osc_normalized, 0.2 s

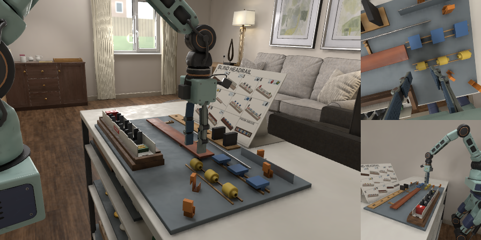R 518 29 97, 0 1 -100, -18 -98 -1, 56. Base. Camera 41 -501 371, 60 75 -28, 79 -62 2

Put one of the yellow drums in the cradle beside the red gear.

[0.025, -0.033, -0.097, 0.000, 0.000, 0.000, 0.19, 0.000, 0.000, 0.000]
